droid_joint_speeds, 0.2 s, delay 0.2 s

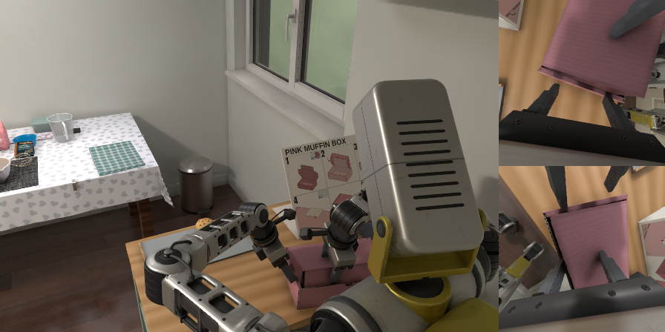R joints 93 42 -97 138 73 -94 30, 332 -145 990, 27 -12 -95, 87 -40 30, 62. L joints 87 16 -96 87 105 -63 -40, 418 -67 962, -14 -41 -90, -96 28 2, 81. Torso joints 449. Base. Camera -185 471 1711, 72 -50 -48, -57 -82 0

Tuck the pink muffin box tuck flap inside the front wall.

[-0.10, -0.02, 0.00, 0.02, 0.05, 0.07, 0.06, 0.12, 0.00, 0.01, 0.00, 0.01, 0.00, 0.00, 0.00, 0.27, 0.000, 0.000, 0.000, 0.00]
